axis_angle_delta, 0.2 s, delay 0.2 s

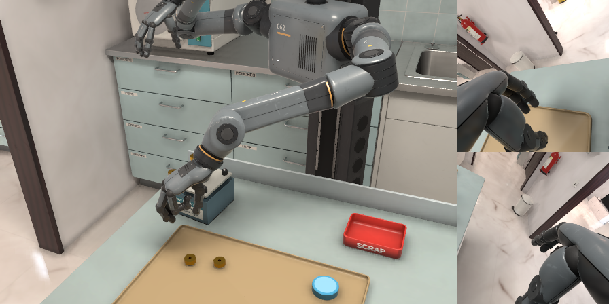R 477 -225 1187, 1 0 -100, 100 0 1, 96, tips 17 -13 122, 29 106 123, 6 107 125, -18 107 121. L 728 244 965, 0 0 -100, -93 36 0, 40, tips 16 -19 123, 26 -75 125, 6 -75 124, -13 -40 64. Base. Camera 1141 962 1570, -53 -70 -49, -78 62 -3

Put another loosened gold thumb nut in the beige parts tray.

right position: 0.0 0.0 0.0; thumb: 0.0 0.0 0.0
left position: -3.5 -7.8 4.0; rotation: -0.01 0.00 -1.00 43.2; gripper: 4.0; thumb: 0.0 0.0 0.0; index: 0.0 0.0 0.0; middle: 0.0 0.0 0.0; ring: 0.0 0.0 0.2
base: 0.0 0.0 0.0
